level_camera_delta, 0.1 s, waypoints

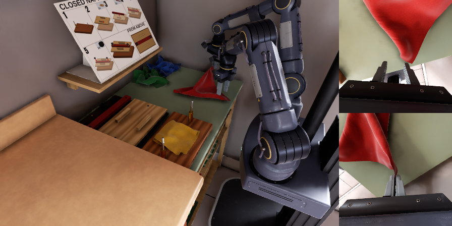R 267 573 1189, 2 100 5, -51 -4 86, 2. L 275 604 972, 0 100 0, 77 1 63, 41. Base. Camera 680, 1 61 79, 100 -1 0

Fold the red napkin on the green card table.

R500500500500499500498 L523518519500476499500 B500500500
